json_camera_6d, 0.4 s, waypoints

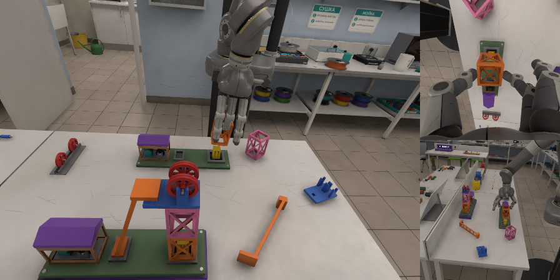R 47 -70 661, -17 74 65, 1 66 -75, 51, tips 0 -39 176, 30 95 176, 0 36 178, -30 95 176. Camera 521, 8 -80 -59
{"arm": {"position": [0.047, -0.070, 0.661], "rotation": [0.985, 0.121, 0.120, 0.010, 0.662, -0.750], "gripper": 0.051, "thumb": [0.000, -0.039, 0.176], "index": [0.030, 0.095, 0.176], "middle": [0.000, 0.036, 0.178], "ring": [-0.030, 0.095, 0.176]}}

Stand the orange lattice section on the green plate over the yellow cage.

{"arm": {"position": [0.043, -0.056, 0.672], "rotation": [0.984, 0.123, 0.126, 0.014, 0.657, -0.753], "gripper": 0.036, "thumb": [0.000, -0.033, 0.175], "index": [0.030, 0.095, 0.176], "middle": [0.000, 0.026, 0.176], "ring": [-0.030, 0.095, 0.176]}}
